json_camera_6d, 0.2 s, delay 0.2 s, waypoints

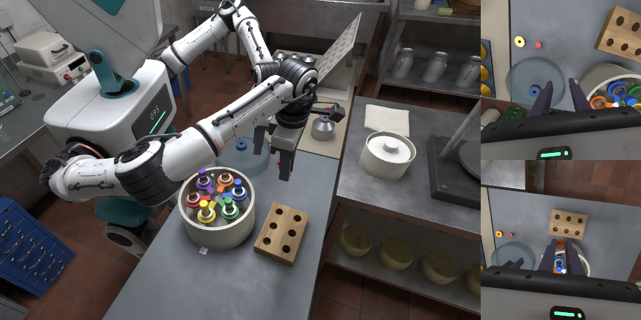R 115 29 676, 5 68 73, -40 69 -61, 21. L 56 -47 890, -6 67 74, -1 74 -68, 39. Base. Camera 1654, -4 -68 -73
{"right": {"position": [0.115, 0.029, 0.676], "rotation": [0.915, 0.260, -0.308, -0.399, 0.686, -0.608], "gripper": 0.021}, "left": {"position": [0.056, -0.047, 0.890], "rotation": [0.998, 0.047, 0.033, -0.012, 0.736, -0.676], "gripper": 0.039}, "base": [0.000, 0.000, 0.000]}

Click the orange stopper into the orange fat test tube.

{"right": {"position": [0.072, 0.011, 0.693], "rotation": [0.916, 0.268, -0.300, -0.399, 0.686, -0.608], "gripper": 0.010}, "left": {"position": [0.087, -0.049, 0.917], "rotation": [0.997, 0.031, 0.069, 0.024, 0.737, -0.675], "gripper": 0.039}, "base": [0.000, 0.000, 0.000]}
